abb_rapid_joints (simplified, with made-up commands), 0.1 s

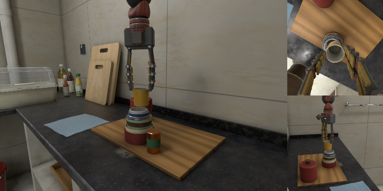R joints 15 23 25 84 0 47 134, 635 -162 209, 1 -1 -100, 53 -85 1, 54. Torso joints 258. Camera 222 -541 281, 73 65 -19, 66 -75 -1
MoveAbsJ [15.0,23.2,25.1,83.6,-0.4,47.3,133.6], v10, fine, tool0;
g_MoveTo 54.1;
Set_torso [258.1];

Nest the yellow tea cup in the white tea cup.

MoveAbsJ [14.7,22.8,25.5,84.3,-0.4,46.5,133.9], v30, fine, tool0;
g_MoveTo 49.6;
